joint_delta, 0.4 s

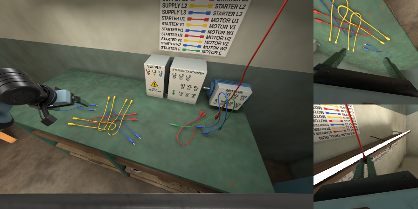R joints 125 43 -27 105 72 -84 28, 476 -234 1508, 86 49 -9, -49 87 1, 10. L joints 78 71 -46 123 60 -88 57, 498 380 1008, 49 10 -86, -21 98 0, 110. Torso joints 436. Base. Head 0 46. Camera 179 0 1348, 70 0 -72, 0 -100 0

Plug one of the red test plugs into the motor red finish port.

R515505508567511463567490 B500500500
